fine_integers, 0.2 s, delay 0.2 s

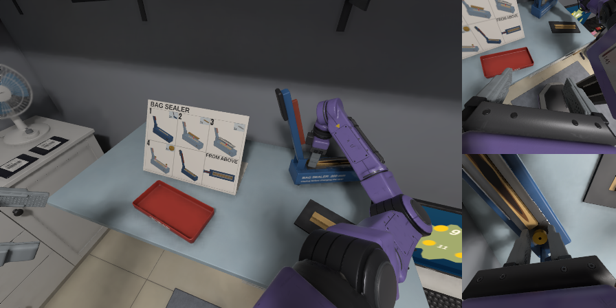R 283 -678 939, 0 0 -100, -42 91 0, 33. L 449 47 1167, -22 -75 -62, -97 26 3, 94. Base. Camera 110 -60 1452, 54 -53 -65, -71 -71 0
28342,-67798,93880,6789,-30668,15,3316,44891,4692,116711,14304,-18316,6580,9400,0,0,0

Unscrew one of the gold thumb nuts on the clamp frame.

28336,-67728,93860,3459,-31227,24,1616,44889,4697,116715,14297,-18315,6585,9400,-2,-1,0
